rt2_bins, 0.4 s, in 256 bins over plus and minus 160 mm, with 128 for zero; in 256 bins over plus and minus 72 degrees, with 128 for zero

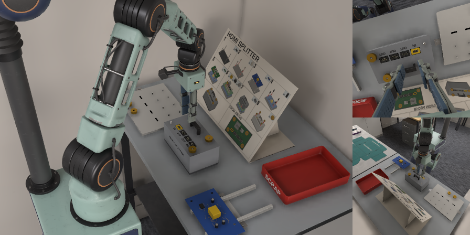R 424 266 1006, 0 1 -100, -1 100 1, 34. Base. Camera -137 -770 1970, 34 69 -64, 89 -45 0

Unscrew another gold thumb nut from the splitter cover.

0 151 71 121 128 128 128 193 128 128 128
